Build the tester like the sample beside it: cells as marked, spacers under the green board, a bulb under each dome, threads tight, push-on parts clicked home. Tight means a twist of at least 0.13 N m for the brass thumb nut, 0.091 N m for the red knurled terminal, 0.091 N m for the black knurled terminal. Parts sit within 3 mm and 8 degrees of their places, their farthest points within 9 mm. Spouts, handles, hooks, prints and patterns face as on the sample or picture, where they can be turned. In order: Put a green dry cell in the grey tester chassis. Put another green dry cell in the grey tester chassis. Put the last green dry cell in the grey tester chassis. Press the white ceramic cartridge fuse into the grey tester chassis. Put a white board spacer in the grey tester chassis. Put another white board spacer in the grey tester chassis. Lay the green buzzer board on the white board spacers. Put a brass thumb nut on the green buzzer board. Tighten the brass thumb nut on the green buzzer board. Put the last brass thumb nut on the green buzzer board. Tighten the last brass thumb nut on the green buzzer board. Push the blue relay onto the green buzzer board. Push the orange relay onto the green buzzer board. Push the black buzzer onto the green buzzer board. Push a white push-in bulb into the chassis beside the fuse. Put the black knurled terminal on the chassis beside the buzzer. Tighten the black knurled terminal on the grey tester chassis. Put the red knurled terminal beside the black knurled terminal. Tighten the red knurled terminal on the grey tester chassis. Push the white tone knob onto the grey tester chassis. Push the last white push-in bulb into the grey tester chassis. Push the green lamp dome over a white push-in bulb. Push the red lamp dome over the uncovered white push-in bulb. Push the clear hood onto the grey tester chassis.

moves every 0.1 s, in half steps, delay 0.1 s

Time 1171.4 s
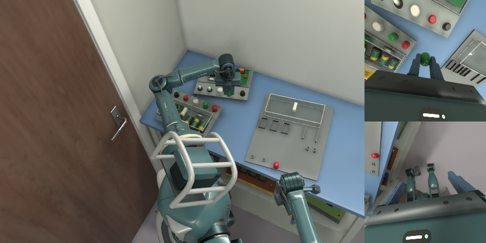C556 R541840371500600501527501404110e547796298 L495864523500600500599500489023e425823508

L427502588502496502500e465498488
L429506586502496500500e471502488
L435522581
L444542569500498500500
L463562544502496500500
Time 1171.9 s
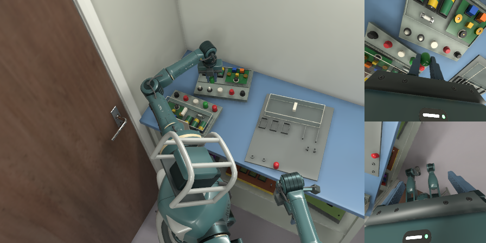C556 R541840371500600501527501404110e547796298 L477868546499600500600501492023e416822504

L483570521502496500500
L494558506
L498538500500498500500
L500518500
hold
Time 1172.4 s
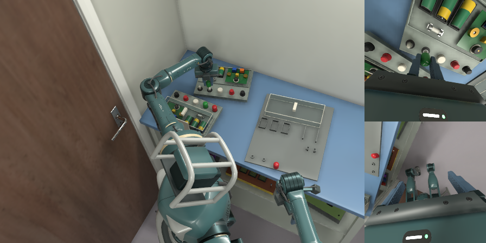C556 R541840371500600501527501404110e547796298 L473882550499600500600501495023e414821503

hold
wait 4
L502508498
L504516498
L502528498500500502500
L500534500
